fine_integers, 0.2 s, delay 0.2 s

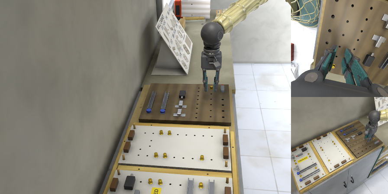R 602 -350 95, 0 0 -100, 99 -14 0, 25. Base. Camera 770 837 777, 8 -85 -52, -100 -4 -9
60173,-35035,9498,-23707,-20584,-34,2510,0,0,0

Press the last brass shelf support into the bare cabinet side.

59154,-40582,8451,-23755,-20605,98,2510,9,2,0
